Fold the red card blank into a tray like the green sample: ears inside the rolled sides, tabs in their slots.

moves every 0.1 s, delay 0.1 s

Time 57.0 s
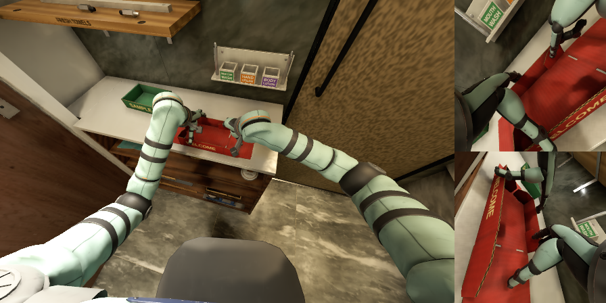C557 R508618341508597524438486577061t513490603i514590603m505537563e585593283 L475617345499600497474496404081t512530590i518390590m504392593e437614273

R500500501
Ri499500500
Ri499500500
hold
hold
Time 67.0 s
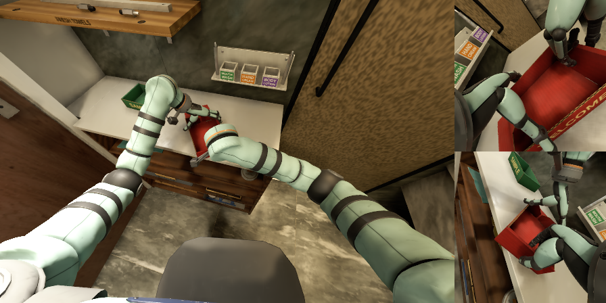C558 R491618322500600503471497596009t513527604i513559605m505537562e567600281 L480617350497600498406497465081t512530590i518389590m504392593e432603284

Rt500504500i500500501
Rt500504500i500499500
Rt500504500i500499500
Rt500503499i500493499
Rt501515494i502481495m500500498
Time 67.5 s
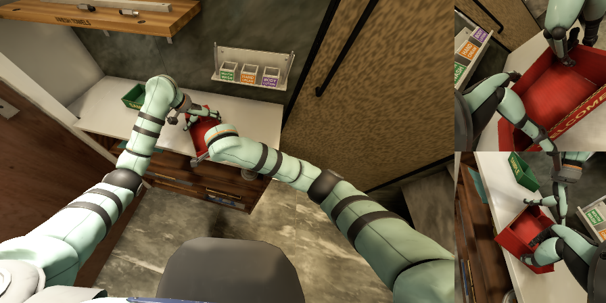C558 R491618322499600503471497596005t513531605i513560606m505537563e567600281 L480617350497600498406497465081t512530590i518389590m504392593e432603285

Rt502517493i503480494
R500499501495500499500t501506498i501496499m500500499
R499500502490500497500t500498501i500506501m500500501e494488509
R498501502489500496500t500497501i499507501e496481514
R499503502489500496500t500497500i500507500
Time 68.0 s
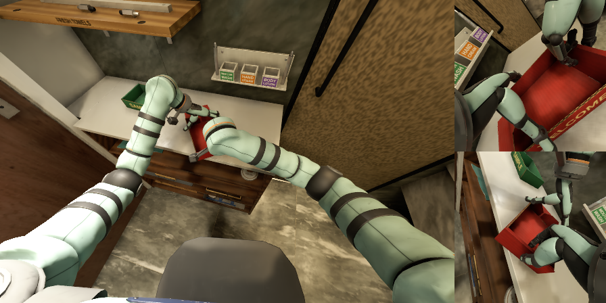C557 R491618323502600494471507595004t513530605i513557605m505537561e565598283 L480617350497600499406497465081t512530590i518389590m504392593e432603285

R500505501490500497500i500504500m500500501
R501507499492500498500
R501506498
hold
R501502497500500500500 Lt500496503i499503502m499502501
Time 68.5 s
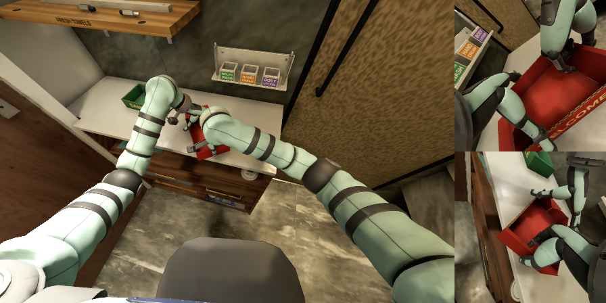C558 R491620323506598480471521594010t513528605i513563606m506537560e563594286 L480617350497600498406497465081t512530590i518389590m504392593e432603284

Ri500497500m500499503
Ri500494500
Ri500493500m500499502
Rt500504499i500496499
Rt501514495i501487496m500499500
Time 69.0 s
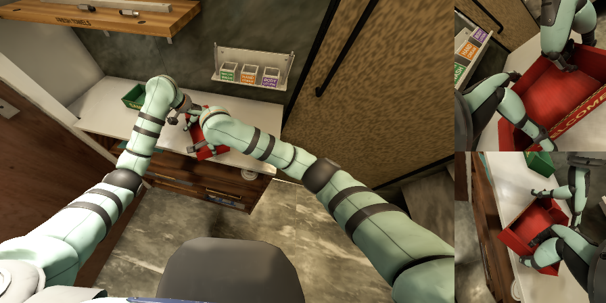C558 R491620323507598480471521593008t513528605i513560606m506537561e562594286 L480617350497600498406497465081t513530590i518390590m504392593e432603284

Rt502524489i503477491m500500498
Rt504530485i505471488m500500498
Ri505474489m500500498
Rt504529485i505475489m500500498
R501500499t504529485i504480491m500500498
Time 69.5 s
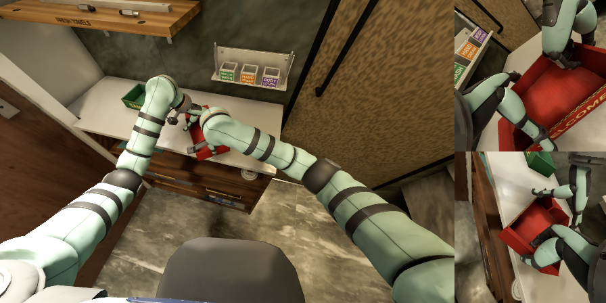C558 R491621322507598480471521593000t513531604i513549603m506539558e563594286 L480617350497600499406497465081t513530590i518390590m504392593e432603284

Rt504529484i502487494m500500498
Ri502489495
hold
hold
R501497499506501502500t502517493i501493498m500500499
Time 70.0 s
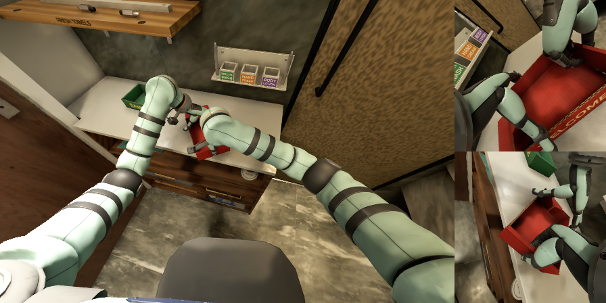C557 R491621322506598479471522593000t513533603i514546602m505541557e563594286 L480617350497600499406497465081t513530590i518390590m504392593e432603285

R501494498511501503500t500502500i500499500m500499500
R501491497513500504500t500499500i500501500m500499500
R501490496514500505500t500499499i500501499m500499499 Lt498496503i500503502m501502501
R502494495515500505500t500500499i500501499
R502500496514500504500t500500499
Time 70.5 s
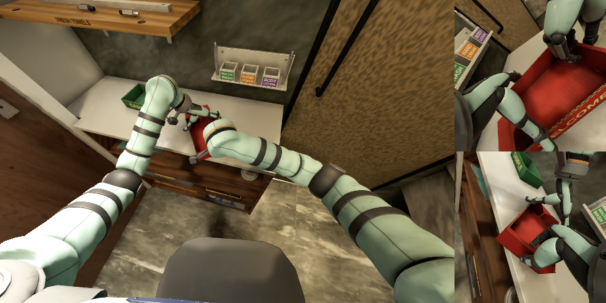C558 R491618322500600500471500596002t513530604i514548602m505541558e567597283 L480617350497600499406497465081t513530590i518390590m504391593e432603284

R501502498508500502500i500500499
Ri500499500
hold
R500500499500500500500
Rt500498502i499509503m500495505
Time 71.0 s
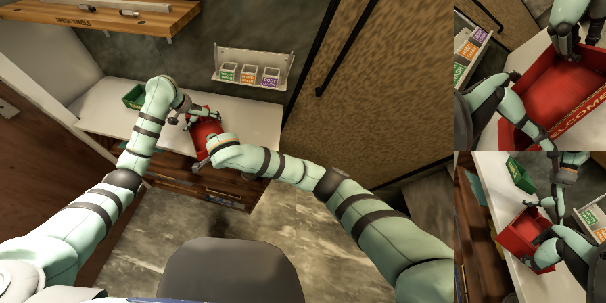C557 R491618322497599510471490595003t513530603i514550603m505541557e570599282 L480618350497600498406497465081t513530590i518390589m504391593e432603285

R500502499t500501502
R500504499501500500500t500502501
R500507499t500505500m500499504
R501509499500500501500t500506500
Rt500505498i500496499m500499503
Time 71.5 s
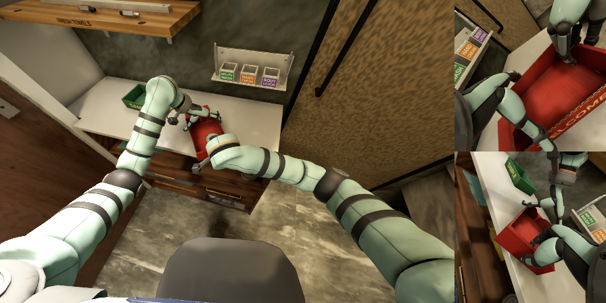C557 R491618322497599512471488595005t512530605i513558605m506537559e570599282 L480618350497600499406496465081t512530590i518390590m504391593e432603285

Rt501510496i501490497m500499502
Rt502515494i502485496m500499499
Rt502516493i502487496m500500499
Rt502516494m500500499
R500508499t502511496i501496499m500499501
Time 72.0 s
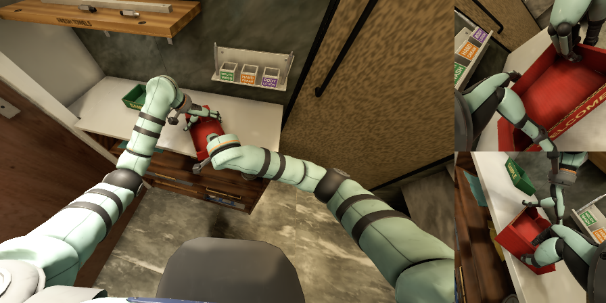C557 R491619322497599512471488595000t512532604i514548603m505540556e570599282 L480618350497600498406497465081t512530590i518390589m504391593e432603285

R500509499t501501499i500502501m500498502
Rt501492500i499508502m500496506
Rt500490500i498509502m500497505
Rt500490501m500497507
Rt500495501i499503501
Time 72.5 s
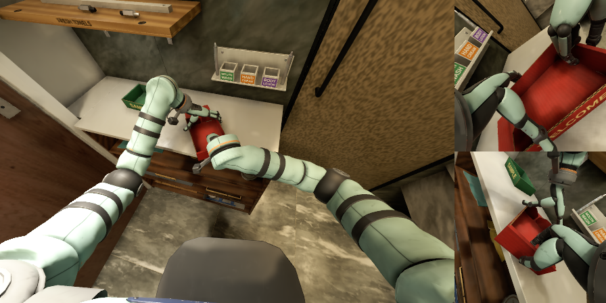C557 R491619322497599512471487595010t513525604i513555605m506539555e570599282 L480618350497600498406496465081t512530590i518390589m504391593e432603285

Rm499497508 Lt500496503m499502501
Rm499498508
Rt500504500i500498500m500497509
Rt500508500i501494500m500498507
Rm500499506
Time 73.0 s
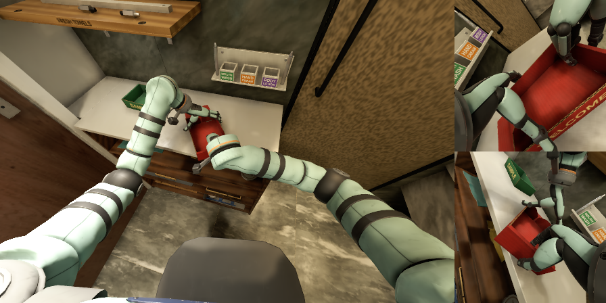C557 R491619323497599513471487595012t513523605i513556606m505537557e570599282 L480618350497600499406496465081t512530590i518390589m503391593e432603285

R500511498t500507500i501494500
Rt500506500i500494500
Rt500506500i500494500
Rt500501499i500494500
Rm500499505
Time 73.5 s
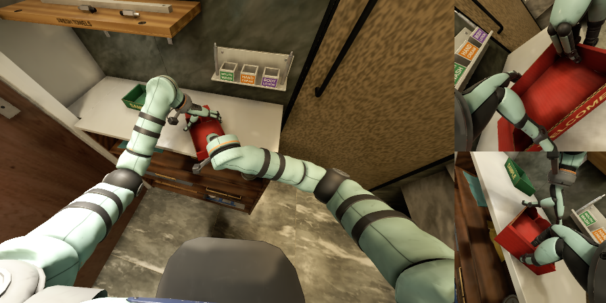C557 R491619322497599513471487595001t513530606i513548606m505538557e570599282 L480618350497600499406496465081t512530590i518390589m503391593e432603285

Rt500500499i500498499m500500502
R501512499t500500501i500501499m500501501
R501512498t500499501i500504500
Rt500499500i499507500
Rt500498500i499505500
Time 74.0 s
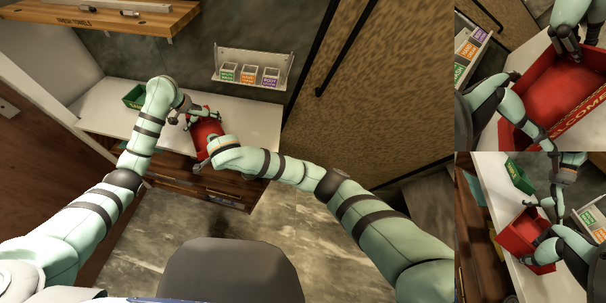C557 R491619323497599513471487595004t513528606i513548607m505540554e570599282 L480618350497600498406497465081t513530590i518390589m504391593e432603285

Rt500496500i499509500m500498504
Rt500492499i499512499m500499504
Rt500494499i499510499m500497507
Rt500499499i500502498m500496510
Rt500509499i501489499m500496509
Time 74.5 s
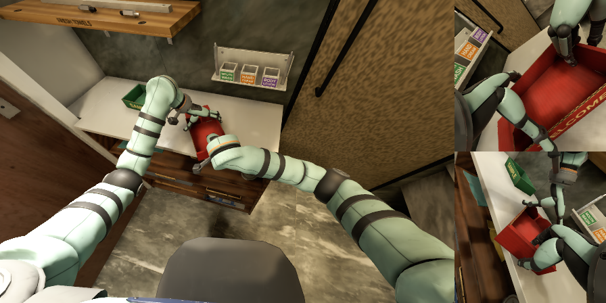C557 R491619322497599512471487595015t512521605i512557606m505540555e570599282 L480618350497600499406497465081t513530590i518390589m503391593e432603285

Rt500508499i501492499m500497508 Lt499497502i500504503m501502501
Ri501492500
Rt500504500i501493499
hold
Rt501500500i500496499
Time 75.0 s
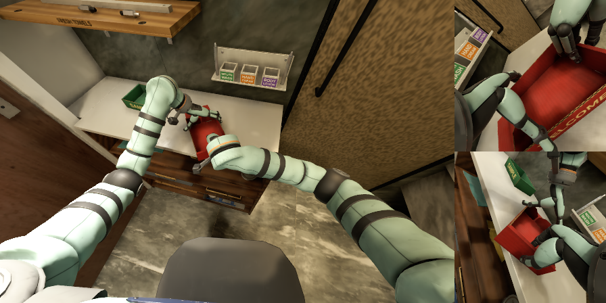C557 R491619323497599513471487595001t512529604i513547606m505538556e570599282 L480618350497600499406497465081t513530590i518390590m504391593e432603285

Rt501506498i502491497m500498505
Rt502512495i503485494m500499503
Rt501515494i503483492m500499500
Rm500499500
Rt501515494i501483492m500499500
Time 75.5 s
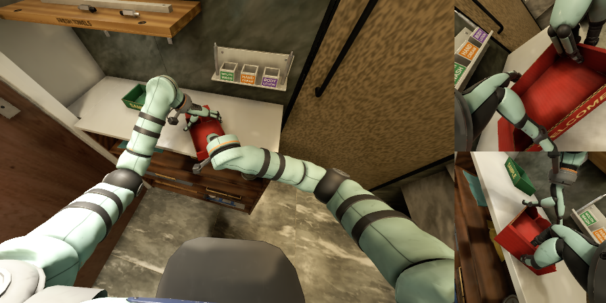C557 R491619323497599512471487595000t513530604i516545605m505540554e570599282 L480618350497600498406497465081t513531590i518390590m504391593e432603285

hold
Rm500498500
hold
Rt501515495i500484493m500499500
R501511497t501507498i500492497
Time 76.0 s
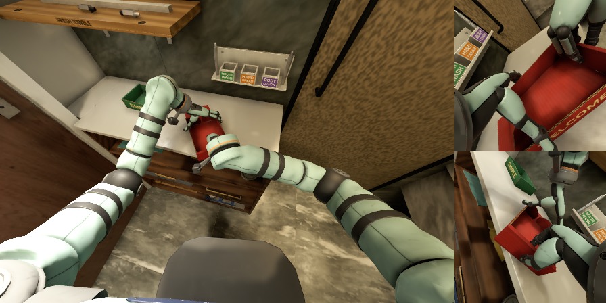C557 R491619323497599512471488595000t513529604i516545605m505540554e570599282 L480618350497600499406497465081t513531590i518390590m504391593e432603285

R501512497t500500499i500501500m500500501
Rt500499500
Rt500499500i500502500
Rt500498500i500502500
Rt500497500i500505500
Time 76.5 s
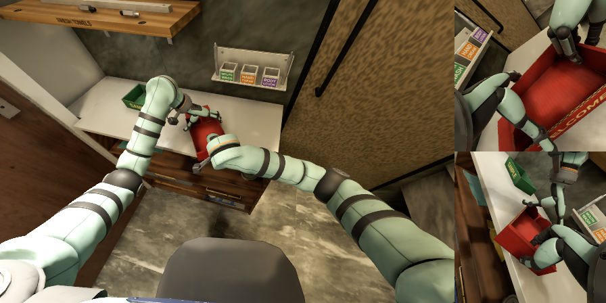C557 R491619323497599512471488595004t513527604i516547606m505541553e570599282 L480618350497600499406497465081t513531590i518390590m504391593e432603285

Rt500492500i498509500m500499503
Rt500494501m500496506
Rt500497501i497506500m500497507
Rt500502501i497500500m500496511
Rt500507500i498495500m500497510
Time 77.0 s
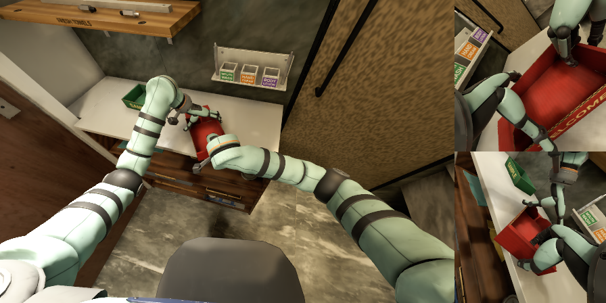C557 R491619323497599512471487595014t512521605i514556606m506539554e570599282 L480618350497600499406497465081t513531590i518390590m504391593e432603285

R501511498t500508500i500495500m500498509
R500510498498500500500t500507500i501494500
R500508498496500499500t500506500i501494500
R500506499495500499500t500506500i500494500m499498507
R500504500495500499500t500503500i500494500
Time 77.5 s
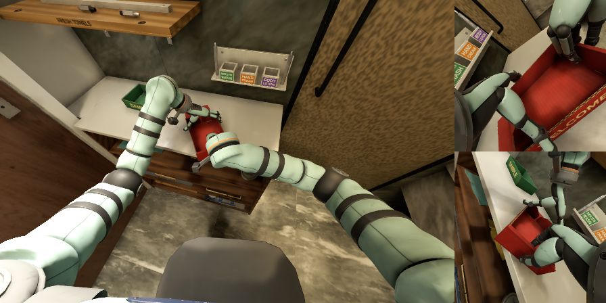C557 R491619322498600509471490595001t512529605i513549606m506538556e569599282 L480618350497600499406497465081t513531590i518390590m504391593e432603285

R500503500496500499500t501508497i501492497 Lt500496503i499503502m499502501
Rt502520492i504480491m500500503
Rt504530484i506471483m500501500
Rt504531483i506470482m500501499
Rt505532483i507470482m500500498
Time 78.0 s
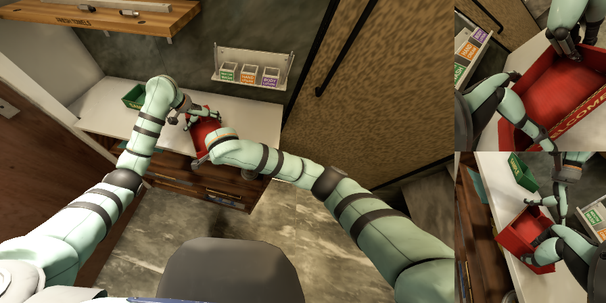C557 R491619322499600506471494595000t512532605i514544605m505537556e568598282 L480617350497600499406497465081t513531590i518390590m504392593e432603285

Ri506472483m500500498
hold
R500502499501501501500m500500498
R500500498503500501500
R501499498504500501500
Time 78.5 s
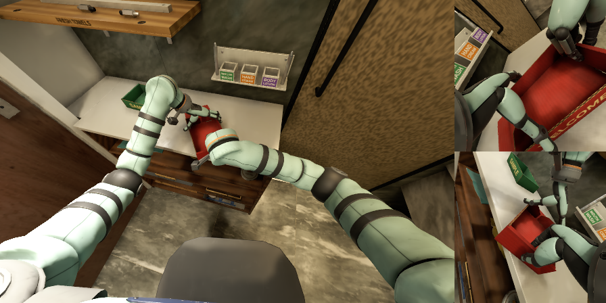C557 R491619322498600507471493595000t512533604i514545605m505538554e569599282 L480617350497600499406497465081t513531590i518390590m504392593e432603285

R501499498505500502500
R500498498504500502500e506499500 Lt498496503i500503502m500502500
R500498499502500501500
hold
hold
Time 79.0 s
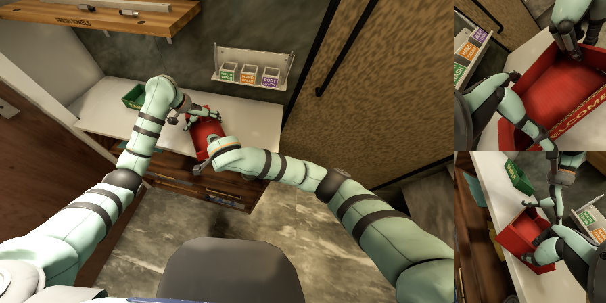C558 R491618321496599513471486595000t512533604i514545605m505538553e571599281 L480617350497600499406497465081t513531590i518390590m504392592e432603284

R500502500496500499500
R499504501493500498500
R499506501494500498500
R500509500
R500509500498500499500
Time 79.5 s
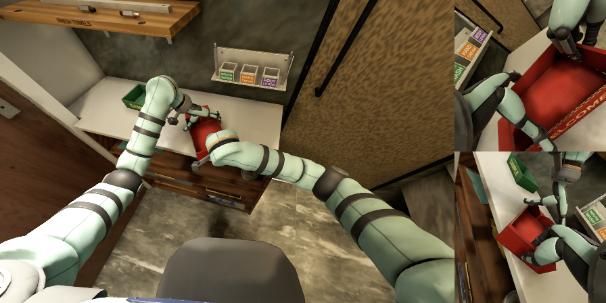C557 R491619322498600506471493595000t512533604i514545605m505538552e569598283 L480618350497600499406496465081t512530590i518390590m504392592e432603285

hold
hold
R500509500t503523489i505477488
Rt501508497i501491497
Rt500499500i500501500
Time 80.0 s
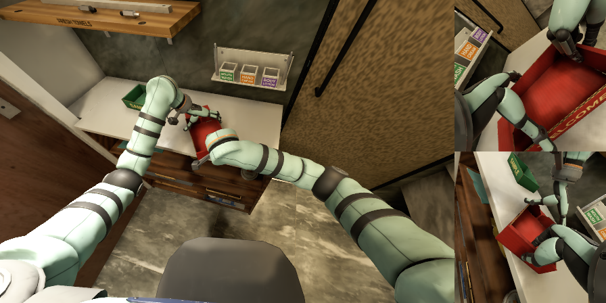C557 R491619322498600506471494595000t512533604i514546605m505538552e569598283 L480618350497600498406496465081t512530590i518390590m504392592e432603285

Rt500499500i500501500
Rt500499500i500502500m500500501
Rt501499500i500502500
Rt500496500i499506500m500499503
Rt501491500i499509500m500498507
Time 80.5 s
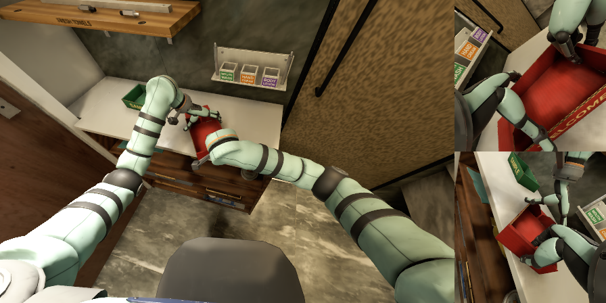C557 R491620322499600506471494596001t512529605i514548606m505538550e569598283 L480618350497600498406496465081t512530590i518390590m504392592e432603285

Rt501491500m500497510
Rt501495500m500499511
R500501499500500500500m500501515
R500493499502500501500m500502515
R500486500503500501500m499503513
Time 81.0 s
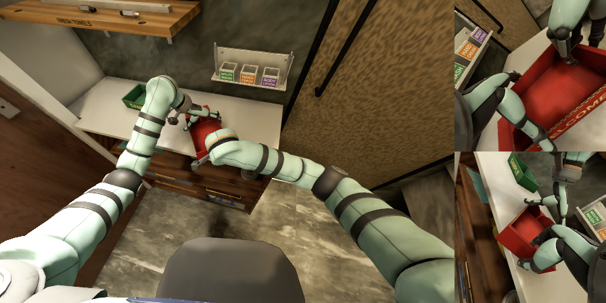C557 R491618322498600507471493595012t513521605i513557606m506536559e569598283 L480618350497600498406496465081t512530590i518390590m504392592e432603285

R501481499503500501500m499503508 Li499502501m501502501
R501478498503500501500m500501499 L500501499
R501479499504500501500 L500500499
R512484501503496503500m500499496 L498499499501493499500
R526491504501490505500e542493499 L496500499501485499500
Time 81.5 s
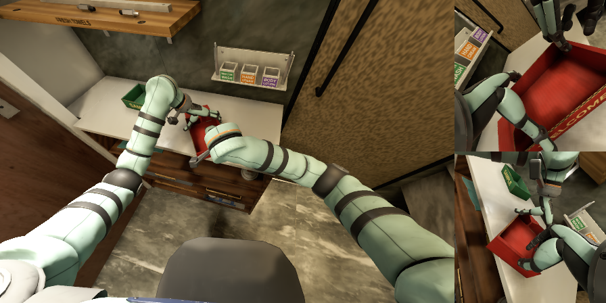C558 R492608322496599513470486594013t513522605i513557606m505538566e569597283 L480617350497600498407496464081t512530590i518390589m504392592e432603284

R534494505500486506500m500500498 L497500498500482499500
R536493504500485505500m500500498 L497500497500481499500t503496503m499503502
R535493504500486505500 L496500496501480499500
R534494505500486506500m500499499 L496500496501480500500
R534494506500486506500m500499499 L497501496501480500500e505509490
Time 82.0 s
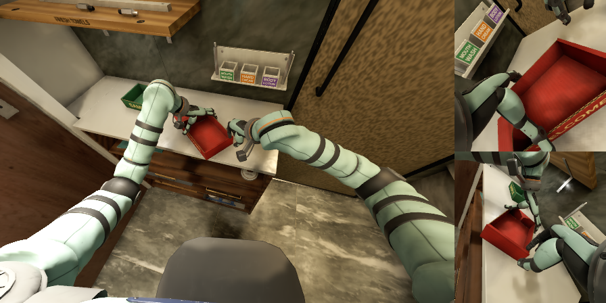C558 R510605324483598511448482584013t513522605i513557606m505538564e593592279 L477617349498600498425497434081t511530590i518390590m504392593e430607280

R535494505500486505500 L497500496501480499500e506509490
R535494505500486505500 L497500496501480499500t504496503e505508492
R533495506500486506500 L498500496501481500500e506508493
R522496504501491504500 L498500496501480500500
R508497501 L498500495501480499500
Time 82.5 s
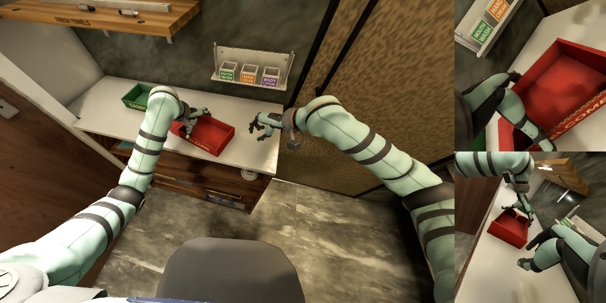C558 R528602327470595505431475568013t513522605i513557606m505537563e613587268 L476617347498600497453497412081t512530590i518390590m504392593e432611276

R500499499500499500500 L498500495501480499500
L499500495501480500500
L499500495501480500500
L500500495500480500500t503496503m499502500e510503496
L501500495500480500500e503500500
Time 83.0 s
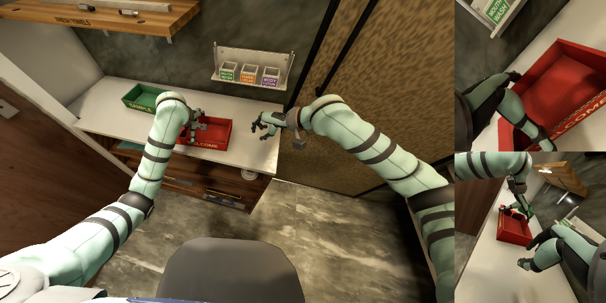C558 R529602328470595505430474567013t513522605i513557606m505537563e614586267 L475617345500600497488497401081t512530590i518390590m504392593e439614273

L501500495501480500500e498498503
L501500495501480501500e502499502
L501500496501481501500e506499502
L502500496501481500500e505498504
L502500496501480500500e510499502
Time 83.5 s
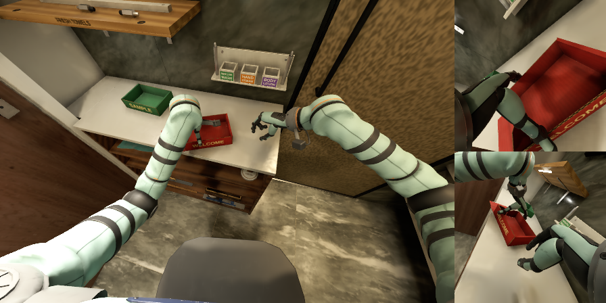C558 R529602328470595505430474567013t513522605i513557606m505537563e614586267 L476617343501600496524496403081t512530590i518390590m504392592e441614274

L502500496501480500500e520501498
L503500496501480501500e525502496
L504500496501480501500e527501496
L504500496501480501500e527499496
L504500496501480501500e523497498
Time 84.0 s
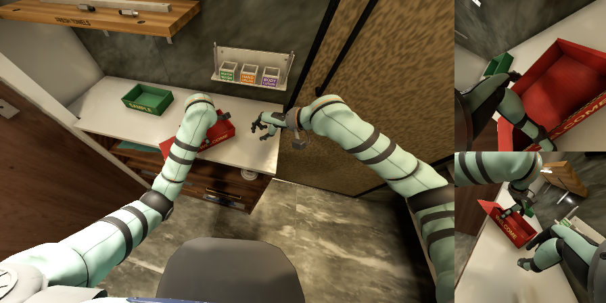C558 R529602328470595505430474567013t513522605i513557606m505537563e614586267 L477617342502600497557496418081t512530590i518390590m504392592e453614273

L504500497501480501500e519496500
L502500498501486501500e511497501
L501500499
Lm499503502
hold
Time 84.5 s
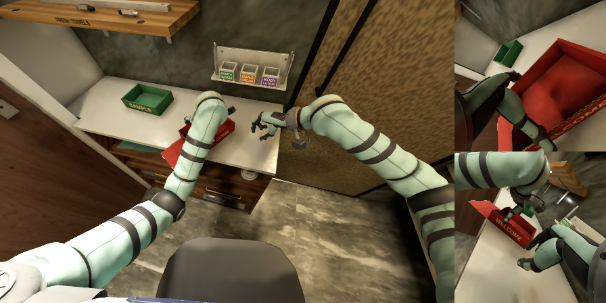C558 R529602328470595505430474567013t513522605i513557606m505537563e614586267 L479617341503600497574496433081t512530590i518390590m504391592e462612272

hold
hold
hold
R499498499
hold
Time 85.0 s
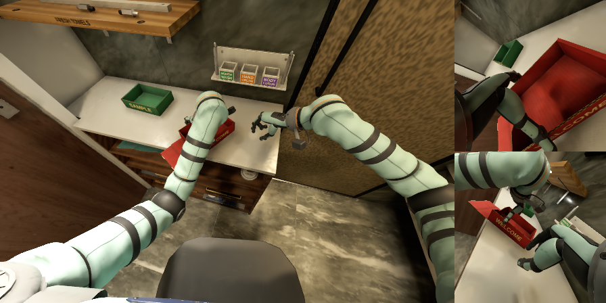C558 R529602328470595505430474567013t513522605i513557606m505537563e614586267 L479617341502600497574496433081t512530590i518390590m503391593e462612272

hold
L499499499t502497502
L499495499t501499501i500501500m500501500
L500485499t500500499i500499500m500499500
L500477499t499501499i500499500m500498499
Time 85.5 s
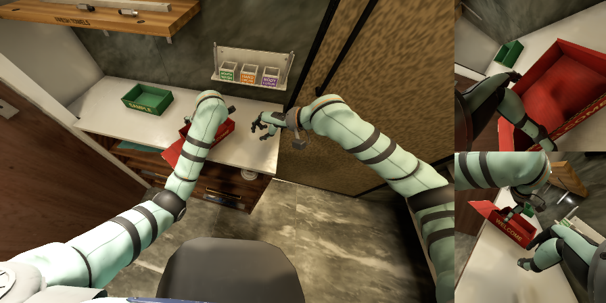C558 R529602327470595505430474567013t513522605i513557606m505537563e614586267 L479616341502600497574497433081t513530590i517391590m503392593e463612272

L499483499m500497498
Lt500501499
hold
L499499499
hold
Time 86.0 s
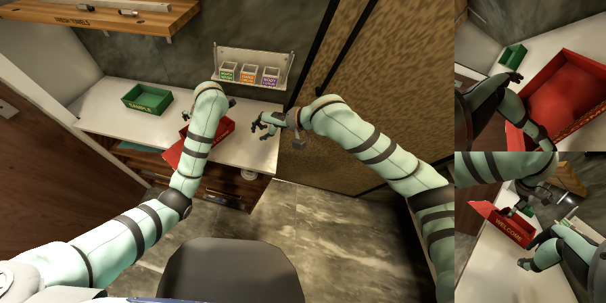C558 R529602327470595505430474567013t513522605i513557606m505537563e614586267 L479610341502600498574497433081t512531589i517390590m503389591e467610273

hold
hold
L498498499
hold
hold
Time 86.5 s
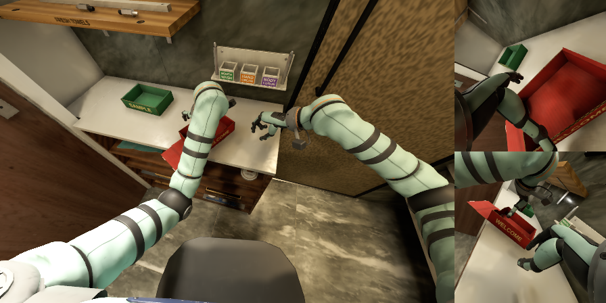C558 R529602327470595505430474567013t513522605i513557606m505537563e614586267 L479610341502600498574497433081t513531589i517390590m503389591e467610273

hold
Lt500500501i500501501m500501500
Lt500496505i498505505m500516506
Lt502490509i497513510m500550502
Lt501484512i496515511m501567482
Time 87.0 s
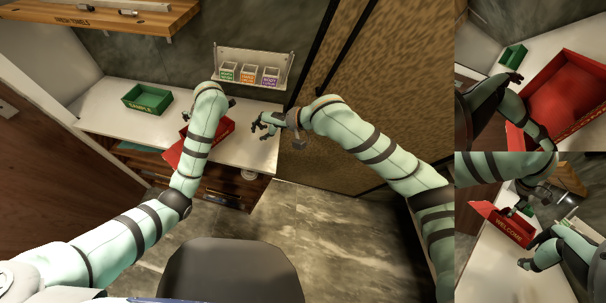C558 R529602327470595505430474567013t513522605i513557606m505537563e614586267 L479610341502600498574497433081t513529591i516392592m503398594e467610273

Lt501484510i497517509m502555468
Lt500488506
Lt499493503i499506503
Lt499497501m500502494
Lm500501496
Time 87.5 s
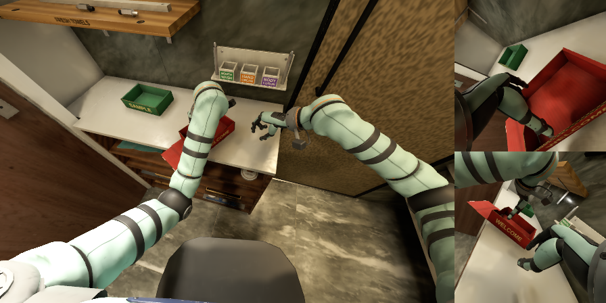C558 R529602327470595505430474567013t513522605i513557606m505537563e614586267 L479610341502600498574497433062t513511603i513410603m505462565e467610273

hold
L496499496502504500500t500490501i500511502m500501499
L492498491505511500500t500485501i500516501
L489498487506515500500t500485501i500515501e461514495
L488499486506516500500t500488500i500512500e455512495
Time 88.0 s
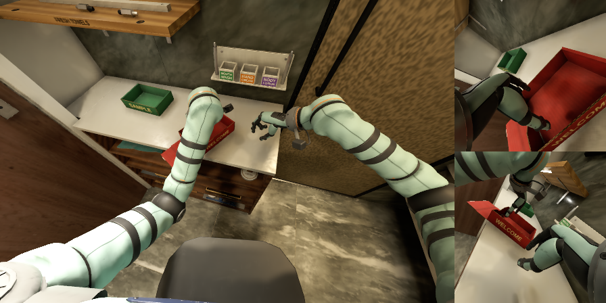C558 R529602327470595505430474567013t513522605i513557606m505537563e614586266 L476610338502600503567501425044t513500604i513423605m505464562e462613271

L488499486506517500500t500487500i500512500
L488498487506517501500t500487500i500512500
L488498487506517501500t500488500i500512500
L488499486506517500500t500491500i500505500
R490499505499499499500 L487499486506516500500t500498500i500505500e442490494
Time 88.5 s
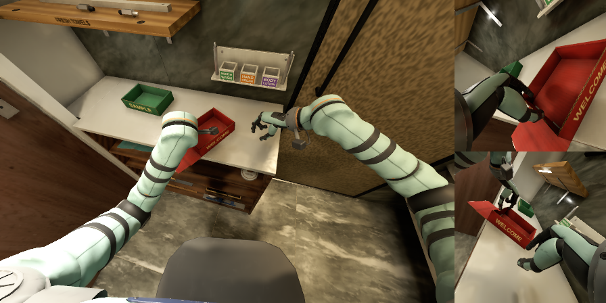C558 R529602327470595505430474567013t513522605i513557606m505537563e614586267 L470610332502599515539512409018t513482605i513440605m505464562e436617268

R473501517498497497500 L487499486506516500500t500497500
R462503525497496496500 L487499487506517500500t500497499i500505499
R458503527497495496500 L487499488506517500500t501487497i502513497m500500498
R458502527497495496500 L488498487506517500500t500497499i500503499m500499500
R460501527498496496500 L488498486507517500500t499502501i499497501
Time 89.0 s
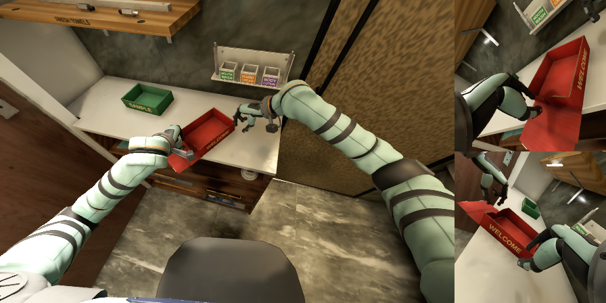C558 R512604339475597498424482563013t513522605i513557606m505537563e600585280 L464610325508597525509524403005t513474603i514449604m505464561e407609261

R460502526498496496500 L488498486507517500500m500500501
R459502526497495496500 L488498487506516500500e462471474
R466508523498496496500 L488498487506516501500t500501500
R478518514500498497500 L489498487507517501500
R490526506 L490498487507517500500
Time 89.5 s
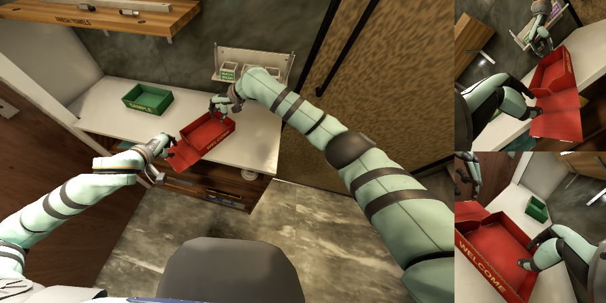C558 R493608353483598490418492557013t513522605i513557606m505537563e573578293 L458610318515593533478536409011t512478605i513444605m505463562e385595247

R498531502501500500500 L490498487506517500500
R501529500 L490498487506517500500
R501522499 L490499487507517500500
R500512499 L492499489505513500500
R501507498 L497498494502506499500
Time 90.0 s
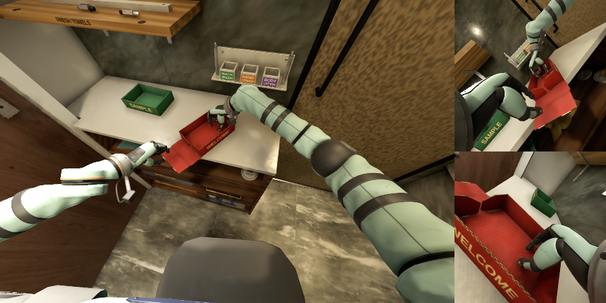C557 R491622354483598491418491556011t513523604i513557606m505537563e566583292 L452610312526589538451546426011t512478604i513444605m505463562e372576233

hold
Rt500497501
hold
hold
Rt499496502
